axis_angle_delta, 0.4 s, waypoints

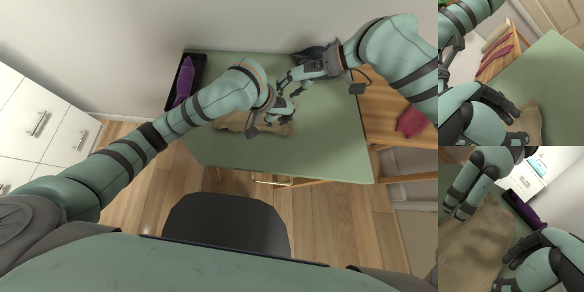R 537 -148 821, 0 10 -99, 8 99 10, 22, tips 12 22 105, 18 56 105, 4 57 105. L 430 -114 821, 3 -11 -99, -32 94 -12, 20, tips 13 -23 104, 18 -56 105, 3 -56 106. Base. Camera 208 9 1203, 33 8 -94, 13 -99 -4

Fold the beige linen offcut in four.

right position: 0.0 -3.5 -0.3; rotation: -0.70 0.07 0.71 3.8; gripper: 2.2; thumb: 0.0 0.0 0.0; index: 0.0 0.0 0.0; middle: 0.0 0.0 0.0
left position: 0.1 -3.4 -0.3; rotation: 0.89 0.23 0.40 2.0; gripper: 2.0; thumb: 0.0 0.0 0.0; index: 0.0 0.0 0.0; middle: 0.0 0.0 0.0
base: 0.0 0.0 0.0
